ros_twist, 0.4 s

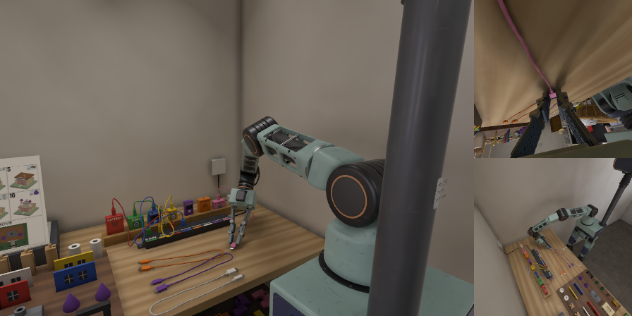R 521 -70 27, -42 56 -72, -80 -60 0, 16. Camera -192 448 518, 78 -58 -22, -59 -80 0

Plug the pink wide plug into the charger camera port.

twist: {linear: {x: 0.063, y: -0.016, z: 0.114}, angular: {x: -0.49, y: -0.41, z: 0.44}}
gripper: {position: 0.000}
